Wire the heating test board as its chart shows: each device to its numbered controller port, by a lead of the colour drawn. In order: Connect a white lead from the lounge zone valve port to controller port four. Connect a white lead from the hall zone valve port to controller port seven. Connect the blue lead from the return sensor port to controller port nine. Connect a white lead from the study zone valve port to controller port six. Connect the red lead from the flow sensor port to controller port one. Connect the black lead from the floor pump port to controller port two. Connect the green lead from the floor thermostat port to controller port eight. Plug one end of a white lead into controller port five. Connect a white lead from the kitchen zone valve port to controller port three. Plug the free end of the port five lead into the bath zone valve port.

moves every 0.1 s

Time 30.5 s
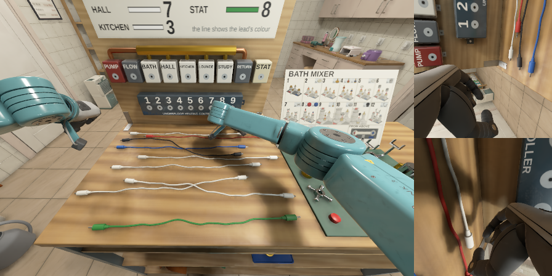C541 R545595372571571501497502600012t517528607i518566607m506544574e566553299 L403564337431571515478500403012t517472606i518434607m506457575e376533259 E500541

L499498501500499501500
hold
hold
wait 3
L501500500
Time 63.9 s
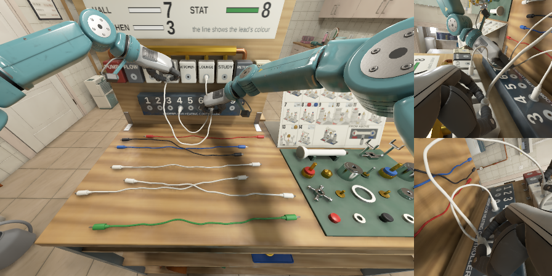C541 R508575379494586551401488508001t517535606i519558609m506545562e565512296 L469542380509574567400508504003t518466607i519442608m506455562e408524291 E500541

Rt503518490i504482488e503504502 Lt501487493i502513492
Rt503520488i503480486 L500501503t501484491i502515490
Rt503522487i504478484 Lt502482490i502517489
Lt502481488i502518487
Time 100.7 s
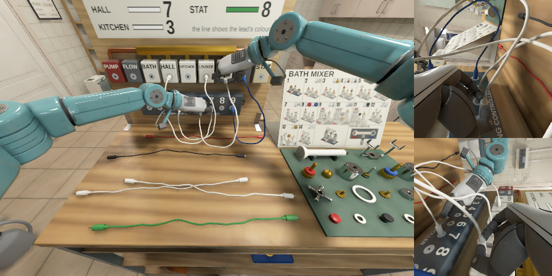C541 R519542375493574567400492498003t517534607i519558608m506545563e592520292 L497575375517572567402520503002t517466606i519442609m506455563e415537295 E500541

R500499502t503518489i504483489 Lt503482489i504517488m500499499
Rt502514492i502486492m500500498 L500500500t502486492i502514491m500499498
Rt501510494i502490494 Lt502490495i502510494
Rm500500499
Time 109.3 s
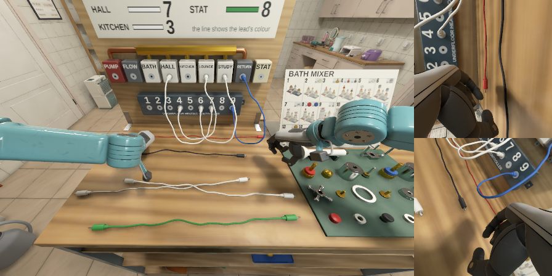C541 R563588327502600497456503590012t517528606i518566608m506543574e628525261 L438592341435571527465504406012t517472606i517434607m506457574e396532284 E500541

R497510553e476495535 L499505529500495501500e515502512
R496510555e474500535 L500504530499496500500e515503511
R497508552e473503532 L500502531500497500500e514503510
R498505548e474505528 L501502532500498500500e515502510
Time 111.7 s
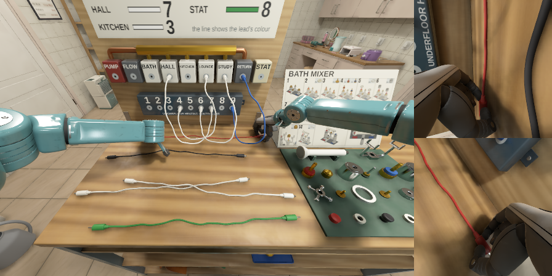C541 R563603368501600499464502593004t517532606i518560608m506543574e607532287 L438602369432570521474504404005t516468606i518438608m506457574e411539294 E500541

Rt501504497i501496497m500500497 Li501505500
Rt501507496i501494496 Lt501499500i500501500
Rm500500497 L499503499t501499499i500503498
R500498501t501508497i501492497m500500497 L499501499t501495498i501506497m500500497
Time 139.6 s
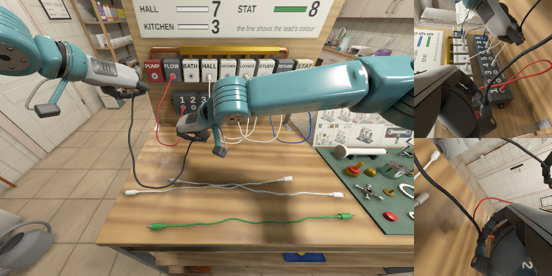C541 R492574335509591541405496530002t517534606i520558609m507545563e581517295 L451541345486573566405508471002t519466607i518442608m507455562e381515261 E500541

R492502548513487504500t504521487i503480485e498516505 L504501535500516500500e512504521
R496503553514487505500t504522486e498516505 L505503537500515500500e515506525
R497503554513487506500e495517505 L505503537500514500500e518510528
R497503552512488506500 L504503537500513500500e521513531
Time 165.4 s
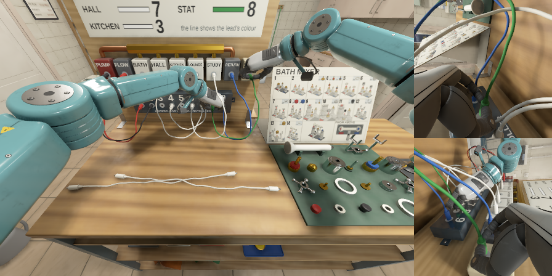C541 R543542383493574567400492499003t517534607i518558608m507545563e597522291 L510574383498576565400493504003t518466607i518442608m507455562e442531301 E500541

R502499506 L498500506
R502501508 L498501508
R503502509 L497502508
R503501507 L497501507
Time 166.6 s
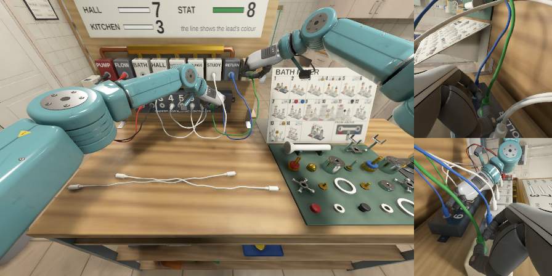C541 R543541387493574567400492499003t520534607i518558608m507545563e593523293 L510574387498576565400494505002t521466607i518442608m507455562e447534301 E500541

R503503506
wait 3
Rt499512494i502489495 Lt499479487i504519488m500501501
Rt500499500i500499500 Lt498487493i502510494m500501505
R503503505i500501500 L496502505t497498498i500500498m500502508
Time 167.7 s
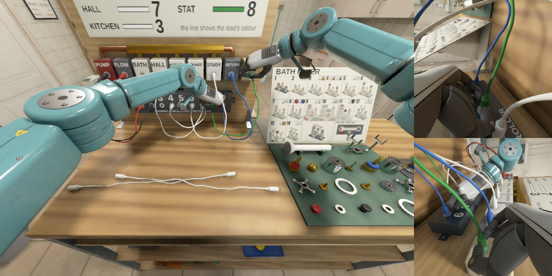C541 R544541387494574567400492500007t520531607i518561608m507545563e593523292 L509573387497575566400493504005t517467606i518438607m507456570e446533301 E500541

R499499498 L501500498499501500500
R499498497500499500500t500501500i500501500m500499503 L502499497t500502501m500500502
R499496496t499501500m500499506e502494498 L502497495i500499501m500500501
R500493493500500500500 L500492492t501499501
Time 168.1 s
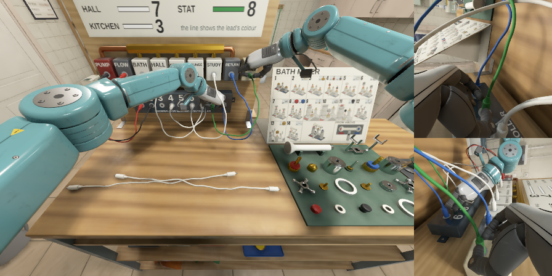C541 R543540385493574567400492499006t519532607i518562608m507544567e594522292 L510573385498576565400493505008t517469607i518437608m506457574e445532300 E500541

R502490488500501500500t498498500i499503500m500500506 L498487489t501503500i500496500
R507489478500504500500t498496500i499504500m499500505 L494480482500499500500i500497500e476475495
R511490468500506500500m499499505 L490474474500498500500
R516491458500509500500 L484469465500496500500
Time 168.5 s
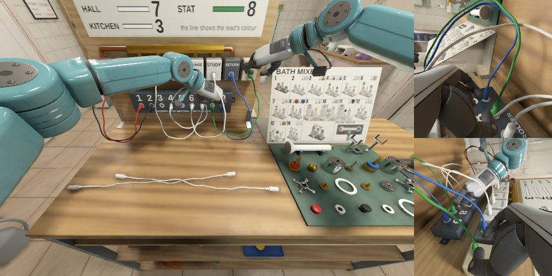C541 R547536375498573568400492505011t517528607i517565608m506544573e604518285 L507564377496575566400493502012t518472606i518434608m506456574e436523298 E500541

R518492452499510500500m500500502e540484460 L481467460499496500500
R518494450499511500500 L480467459499495500500
R517497451499512500500 L480470460499494500500
R513504458500513500500 L477482464500491500500e474467474
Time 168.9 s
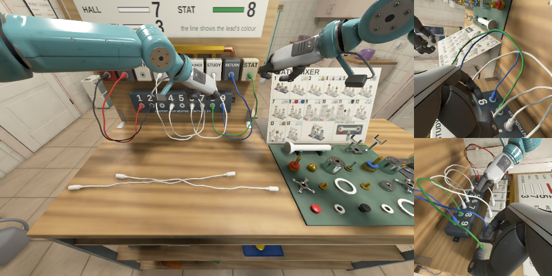C541 R555534355510573568403492522012t517528607i517566608m506544574e619513269 L498551360491575565400494494012t518472606i518434608m506456574e421507290 E500541

R508512465499515500500 L474495468500488500500i500501500e477470473
R503521472499518499500 L471508471500484500500
R500527477499520499500 L470517473500481500500
R498529480499520499500 L469522474500480499500
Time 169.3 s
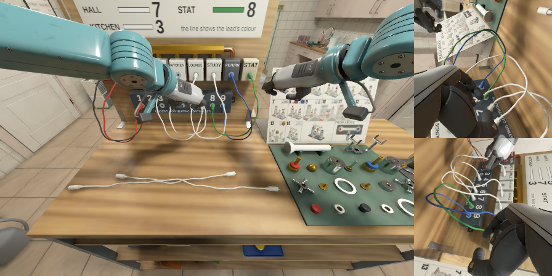C541 R557543344527573562412493546012t517528607i517566608m506544574e623511261 L485555348476575562404494471012t518472606i518434608m506456574e413497280 E500541

R498529481500520499500 L469522474500480499500
R498528480500520499500 L469522474501480500500
R499529479500520500500 L469521474501480501500
R499529479500520500500e485494517 L469521474501480500500
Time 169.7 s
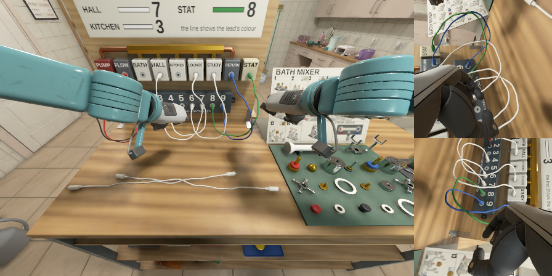C541 R557554336543573554426494567012t517528607i517566608m506544574e621511265 L473563338462574556414495449012t518472606i518434608m506456574e407498277 E500541

R498529479500520499500e478492522 L468522475500479500500
R498528478499520499500e474493525 L466522478500479501500e491513503
R498529477499520499500 L465521481501480501500e490516504
R498528477500520499500 L465520484501480501500
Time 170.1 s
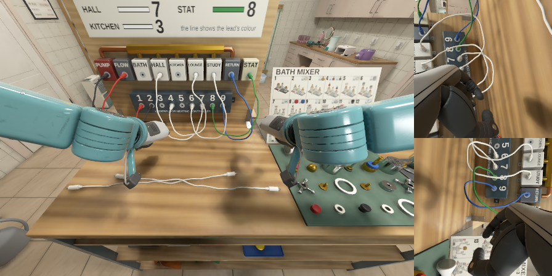C541 R557566326557572539448495585012t517528607i517566608m506544574e611509275 L459572328448573543433496426012t518472606i518434608m506456574e402503277 E500541

R497528477500520499500 L464520486501480501500e489516503
R498528476499520499500 L463520487500480501500e486523503
R498528475499520499500e460505526 L462520487500480501500e486521501
R498528473499520499500e456500522 L463520488501480501500e491516501
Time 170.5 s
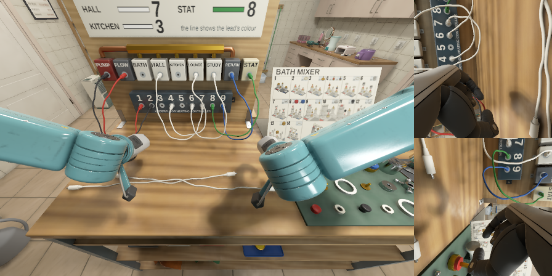C541 R556579314567572519477496597012t517528607i517566608m506544574e596510286 L441581321436573525460496409012t518472606i518434608m506456574e397511278 E500541

R499528473499520499500e455498519 L465520489501480502500e494513502
R500527479499520499500e457499515 L471522490500481502500e500513506
R500526486499518500500e460501510 L479522492500483501500
R500522492499514500500e471501507 L489519495500487501500
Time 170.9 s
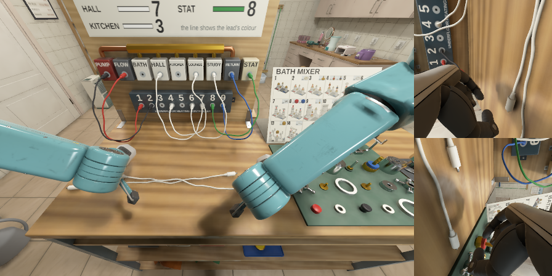C541 R556589305571571500503497600012t517528607i517566608m506544574e578510293 L430589317431571508484497401012t518472606i518434608m506456574e396516279 E500541

R500514497499509500500e483502504 L497513498500491501500
R500506499500505500500 L500506499
R500503500 L501502500
hold
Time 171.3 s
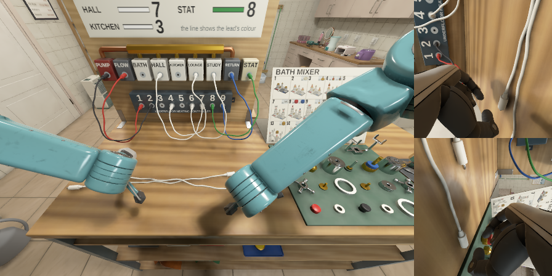C541 R556593305571571495510497599012t517528607i517566608m506544574e574511294 L429592316429571505490497401012t518472606i518434608m506457574e398519283 E500541

hold
hold
R499505500500499500500 L500505500501501500500
R498511500499498500500 L500511501501502500500
R497517501499497500500 L500518502500504500500
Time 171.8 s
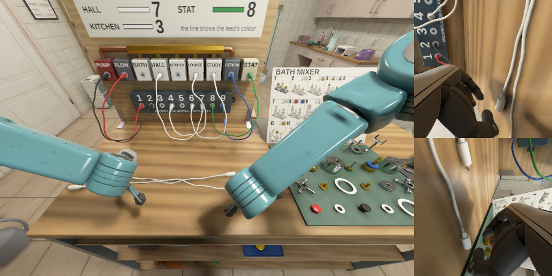C541 R556595305571571496508497600012t517528607i517566608m506544574e573513295 L429594317430571506489497401012t518472606i518434608m506457574e398520283 E500541

R497518501500497501500 L500520502500504500500
R498516500 L500517501500503500500
R499512500t500503500i500497500 L501512500t500497500i500503500e498513502
R500507500t501505500i501494500 L501507498t500495500i500505500e498509501
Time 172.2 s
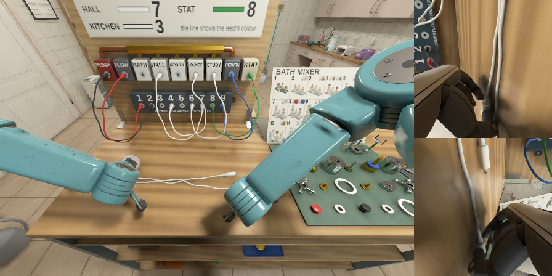C541 R555601305570571498506497600011t517528606i517566608m506544574e571518297 L429601317430571509485497401011t518472606i518435608m506457574e398525285 E500541

R500503500t501505500 Li500505500
R501503500t501503500i501494499 L499503497i501505500
Ri501494499 L499504496t500498500i501505500
Rt501501500 Lt500498500i501506500
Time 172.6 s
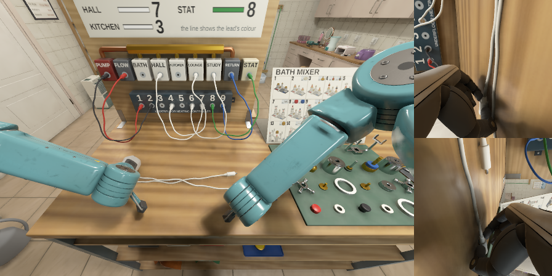C541 R555601305570571498506497600005t517533606i518561608m506544574e571518297 L430601317430571510485498401005t517467607i518438608m506457574e398526285 E500541

Rt501502500i501495500 Lt500498500
Ri500499500 Lt501497500i501506500
R500502499t501501499i501497498m500500499 L499503497t500500499i500502499
R500498499t501504498i501494497m500500497 L499499497t501497497i501506497m500500498
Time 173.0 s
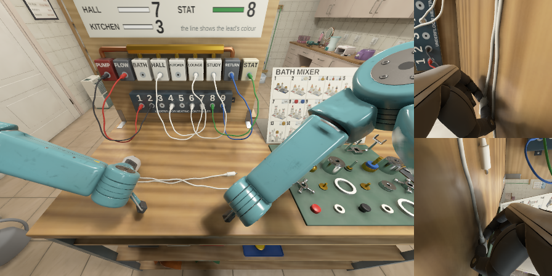C541 R555601305570571498506497600003t517534606i518560608m506544574e571518297 L430601317430571510484498401002t517466607i518440609m506457574e398526285 E500541

R500492499t502506497i502491496 L498493498t501493496i502509495m500500497
R501481500500500499500t501505498i501494498m500500497 L499481499t501492496i502509496m500500497
R501473500t500504499i500496499m500500497 L500473500t500494498i501506498m500500497
R500473500t500503499m500500497e507479491 L501473500t500497498i500504498m500500497
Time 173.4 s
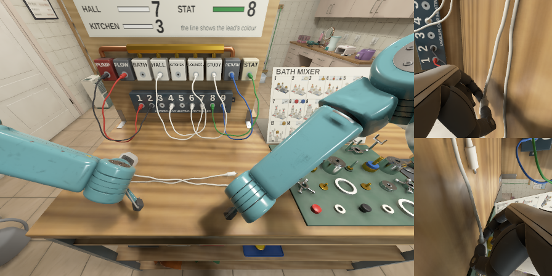C541 R555595305571571498506497600002t518534606i519558608m506544570e573513295 L430595316430571509484497401002t518466606i519442608m506457571e396522282 E500541

R500480500m500500497e504482492 L500480500m500500497
R500489500m500500497 L500489500m500500497
Rm500500497 Lm500500497
L500499500
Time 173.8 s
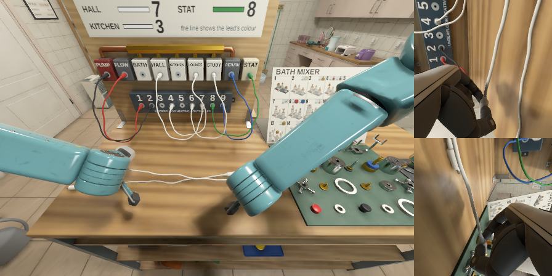C541 R555589305571571498506497600003t518534606i518558608m506544566e574508293 L430589316430571509485497401002t518466606i518442608m506456567e395519280 E500541

Rm500501498 Lt500497499m500500497
hold
B500504500
Lm500499499 B500514500
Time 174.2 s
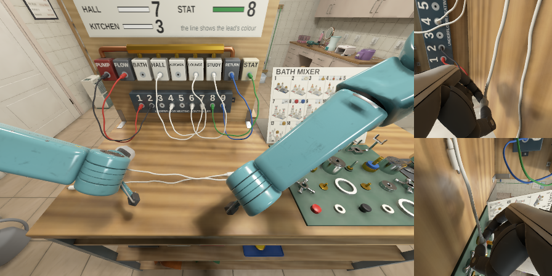C541 R555589305571571498506497600003t518534606i518558608m506545565e574508293 L429589316430571509485497401002t518466606i518442608m506456564e394519280 E500541

B500529500
B500543501
B501553501
B501557501
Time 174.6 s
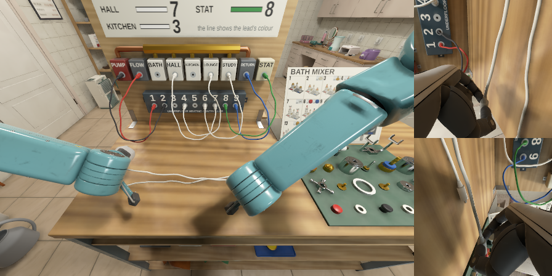C541 R555589305571571498506497600003t518533606i518558608m506545564e574508293 L429589316430571509485497401003t518466606i518442608m506456564e395519280 E500541

B501557501
B501552501
B501543500
B500531500
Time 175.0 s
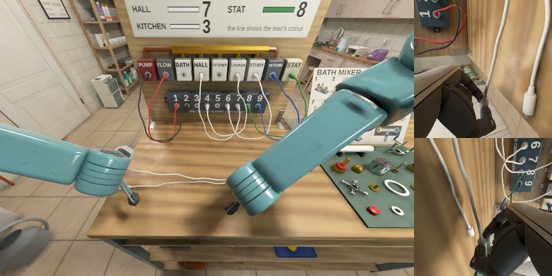C541 R556589305571571498506497600003t518533606i518558608m506545564e575508293 L430589316430571509485497401003t518466606i518442608m506456564e396519280 E500541

B500516500
hold
hold
hold
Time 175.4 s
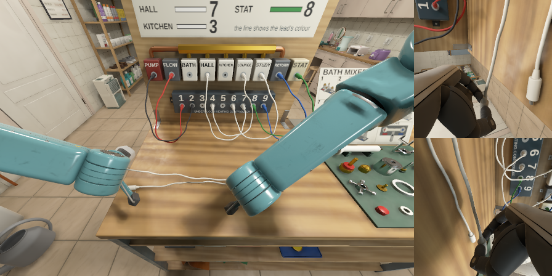C541 R555589305571571498506497600003t518533606i518558608m506545564e574508293 L429589316430571509484497401003t518466606i518442608m506456564e395519280 E500541

hold
hold
R500500500
hold
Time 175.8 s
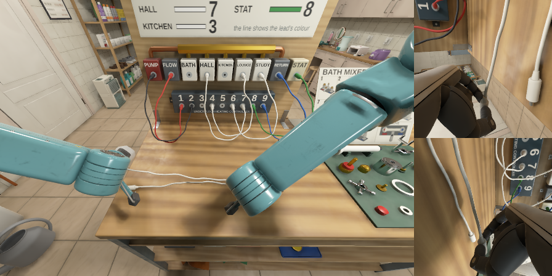C541 R555589305571571498506497600003t518533606i518558608m506545564e574508293 L429589316430571509485497401003t518466606i518442608m506456564e395519280 E500541

hold
R499494500500498500500t500504498i501495497 L502493502500501500500t500495498i501505498
R497488501500496501500t500507496i502492495 L506486505500503500500t500492496i501508496m500500501
R494483504500492502500t500509495i502491494m500500499 L512476508501507499500t501490495i502509495
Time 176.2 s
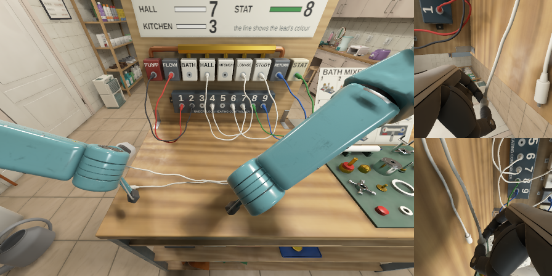C541 R554586305570571501502497600003t518534606i519558608m506545564e575506292 L431585317430571511482497402003t517466606i518442608m506456564e395518279 E500541

R491481508499488504500t500510495i502490494 L517471510501511499500t501489495i502510495m500500499
R488483511498484505500 L522468510501514499500
R487486513498483506500m500500499 L524469510501515500500e500481492
R486488513498482506500 L524469508501516499500e501482490
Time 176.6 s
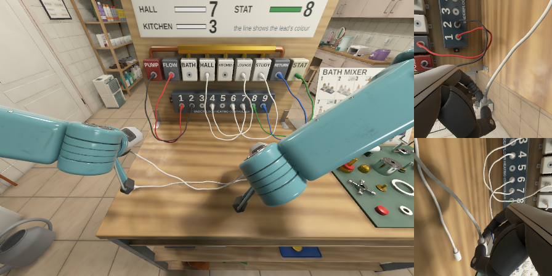C541 R550580310564576512483499598003t517534606i518558608m506545563e583501287 L439574322434571524465499406002t518466606i518442608m506456563e395511276 E500541

R486488513498482506500 L523470506501516499500
R486488513497481506500 L523470506501516499500
R486488514497481505500 L523470508501516499500
R487489514497482505500t501512494i502488493e523498487 L524470510501516498500
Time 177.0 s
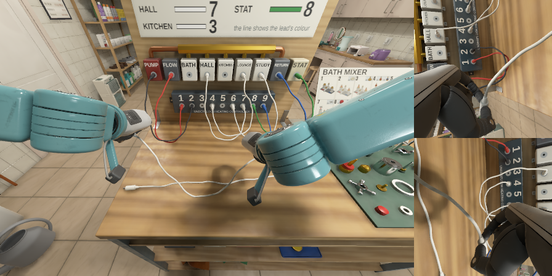C541 R543575317552581526454501589003t517534606i518558608m506545563e593500282 L451560325443572541442501419002t518466607i518442608m506456563e394506272 E500541

R486490514496482504500t502514493i503486492 L524472511500516498500t501489494i502511494m500499500
R486492514497481503500t502516491i504484490 L524476513500516499500t501486492i502513492
R486496514498481501500t502518489i504482488 L525481515501516499500t501484491i503515491
R485499514499481500500t503520488i505480487 L526484517501517498500t502483490i501517489e503497501
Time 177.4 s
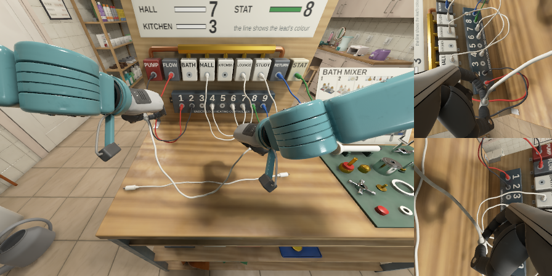C541 R537572322542584534435502576003t517534606i518558608m506545563e599501279 L460551331454572552427502432001t516465605i524443608m506455563e395504271 E500541

R484500514500481499500t503521487i505480486 L525486518500517498500t504482490i498517488
R485501514500480499500 L525486518501517498500t506480488i502520485
R486502514500480499500 L525487518501517498500
R486501514501481499500e501503501 L525487518500517498500
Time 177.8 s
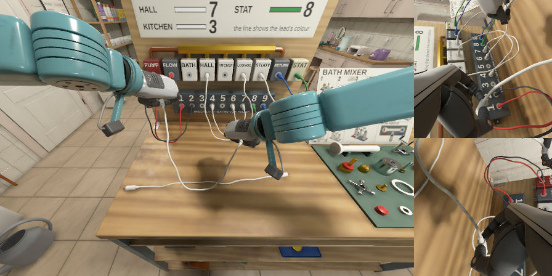C541 R530573329532583546414504551003t517534606i518558608m506545563e601504280 L473545340471573562411504454001t514465606i519442609m506455563e397503273 E500541

R485500515501481499500 L525487518500517498500
R486501519501481499500 L523489520500516498500
R488502526501482499500 L519492524500515499500
R491503536503483498500 L513496530500515499500
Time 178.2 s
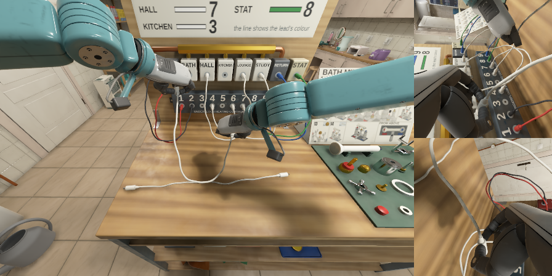C541 R524573339520582554404505527003t517534606i518558608m506545563e600505281 L482541349487574566403506475001t515465606i519442609m506455563e401505277 E500541

R493502545504484498500 L509500534500514498500e510512515
R495503552504485499500e487515515 L506502537501513498500e511515517
R496502554505486499500e490525518 L505503537501513499500
R497503553505487499500e489534520 L504504538500512500500
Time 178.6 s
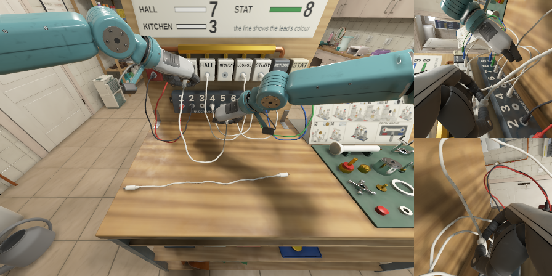C541 R521574360510578562400506507003t517534606i518558608m506545563e594510287 L486541364502574567400508494001t515465606i519442609m506455563e406511284 E500541

R496502550505488499500e487537520 L503503537500510500500
R497502543504491499500 L502502534501507499500
R499501535504495500500 L501501530501504499500
R500500525 L500500522
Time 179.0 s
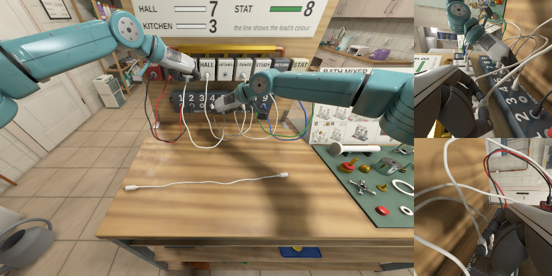C541 R520574377503575566400507497003t517534606i518558608m506545563e589524294 L487542377508574567400509503001t515465606i519442609m506455563e415519292 E500541

R500499515 L500499514t507480488i504521484
R501499507t502520488i504481487 L499500507
R500500502501500500500t502516491i504484490m500501499 Lt507483491i504518487m500500499
Rt501512493i502488492m500501498 Lt506487493i503514490m500500498
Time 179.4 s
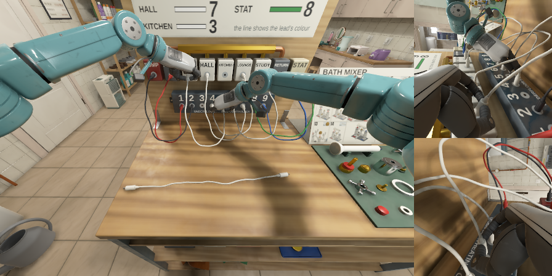C541 R520574380503574567400507497003t517534607i518558609m506545562e586527296 L487542380508574567400509503000t518464605i518443608m506455562e418521294 E500541

Rt501510495i502490494 L500499500t503492497i502509494
Rm500499500 Lt501493497m501500500
Lm500500501
L500500500
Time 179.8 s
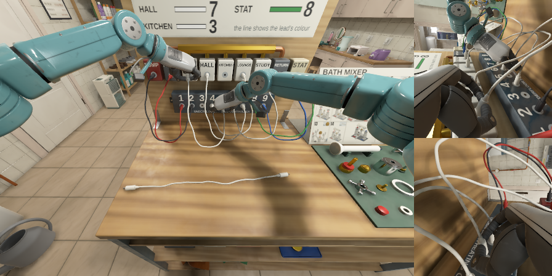C541 R520574380503574567400507497002t517534606i518558609m506545562e587527296 L487542380508574567400509503000t520464605i520443608m507455562e418521294 E500541

hold
hold
hold
hold
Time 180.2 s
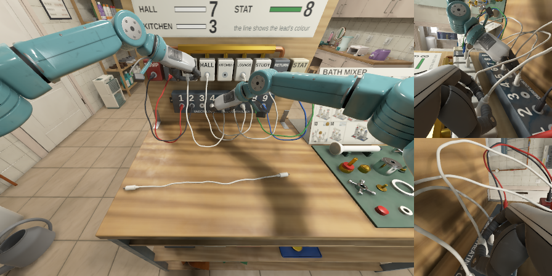C541 R520574380503574567400507497002t517534606i518558609m506545562e587527296 L487542380508574567400509503000t520464606i520443607m506455562e418521294 E500541

hold
hold
R500500501499500500500 L500501502497500500500
R500500503498501500500 L500501504493500500500
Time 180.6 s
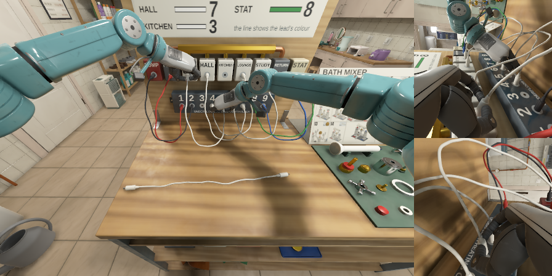C541 R520574380503575566400507497002t517534606i518558609m506545562e586527296 L487542381508576565400509502002t520466606i520443607m506455562e419521295 E500541

R500500505497502500500 L501502507489501501500
R500500506496503499500 L501503509487501501500
R500499505496502500500 L501502508489501500500t500489495i501510495
R500500505 L500502506493500500500t500487493i501512493
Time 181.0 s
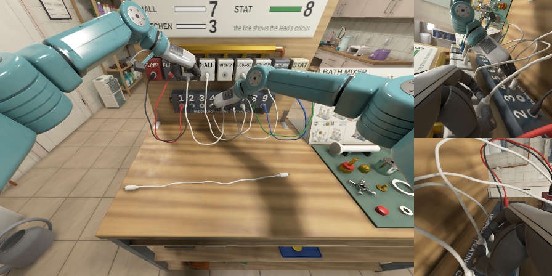C541 R520574382506578562400507500002t517534606i518558609m506545562e583528297 L487543383509585552400509503001t519466606i520444607m506455562e433521298 E500541

R501500505499500500500t501511495i502489493 L500501504497500500500i501511493
R500500504t501511494 L500501504t501491495i500508495
R500500505t502513493i503487491 L500501504t502492496
Rt502516491i504485490 L500500504
